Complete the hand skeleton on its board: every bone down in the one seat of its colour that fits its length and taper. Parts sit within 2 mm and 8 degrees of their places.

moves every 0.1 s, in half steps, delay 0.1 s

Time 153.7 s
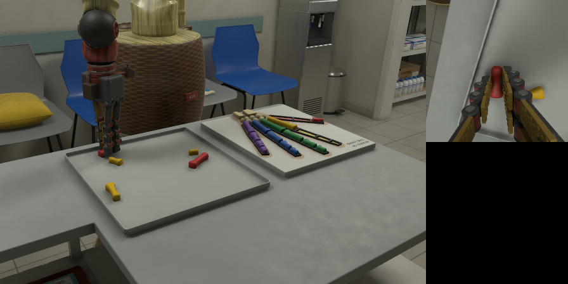C523 R439604492500600500582500443016e444448552

R525452516500506500500
R547462523500512500500
R568472531500518500500
R588482541501522498500
R597488546501524498500
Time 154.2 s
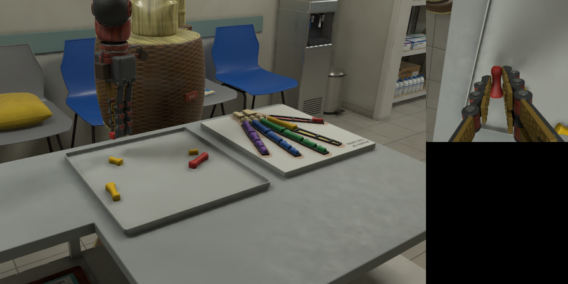C523 R450593497499600500575500434016e453439560

R602494549499526498500
R602496549499526498500
R602498549501526498500
R604496547501526498500
R604498549501526498500
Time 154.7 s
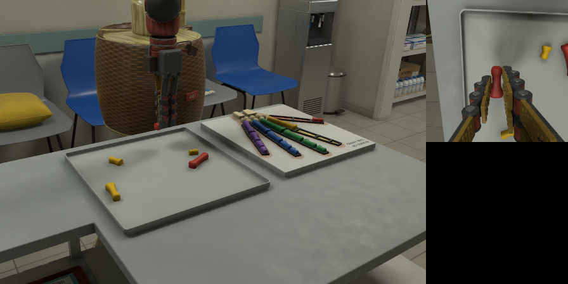C523 R477592509499600500558501418016e467436567

R604498549499526496500
R604496549499526496500
R604496549501526498500
R604496549501526498500
R604498549501526498500
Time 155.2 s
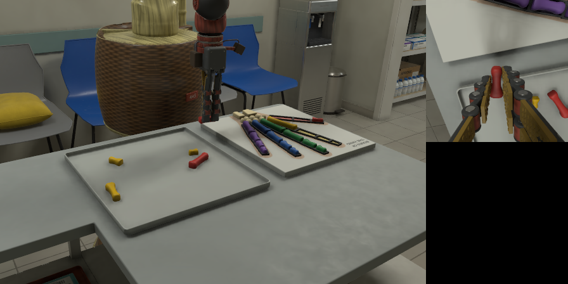C523 R505592521499600500537500407016e482435573

R604496549501526498500
R604496549501526498500
R604496547499526496500
R604498547499526496500
R602500549501526498500
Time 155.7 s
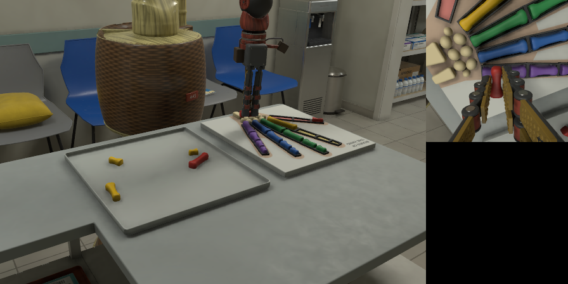C523 R532592533499600499514499401016e496437580

R602504549501526498500
R602508547501526498500
R599510544501526498500
R585512537501522498500
R568514531501518496500
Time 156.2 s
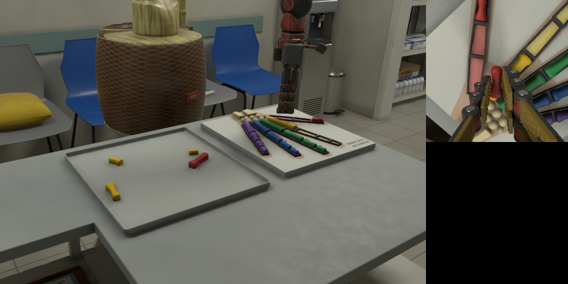C523 R559594545498600500491500400016e511443585

R545510521501512496500
R526506512501508498500
R511500503
hold
hold
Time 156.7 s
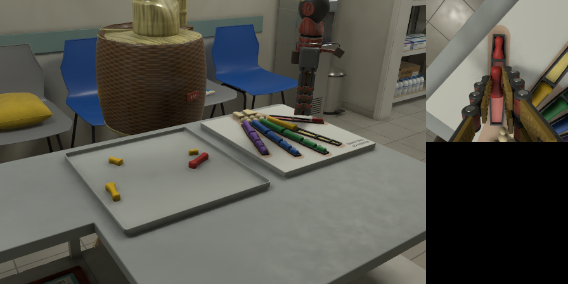C523 R568597549499600500483500402016e515445586

hold
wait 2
R496498499
R495498497
hold
hold
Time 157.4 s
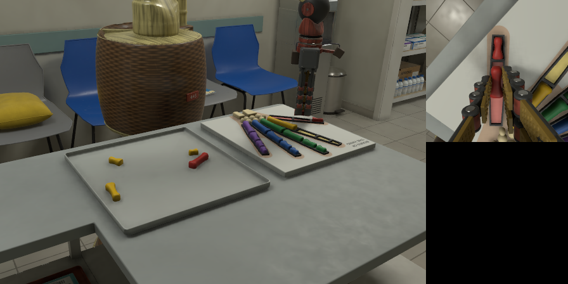C523 R568597548500600500483500402016e515445586

Re511498495
R498496501
hold
hold
R498506499
R498514499
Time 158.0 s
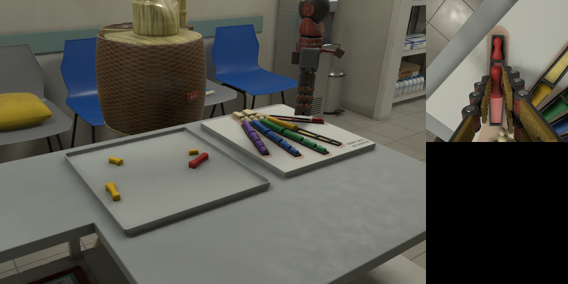C523 R568597548500600500483500402016e515445585

R498516499
R500512500
R498508501
R496504501498500501510
R496500499500500500508
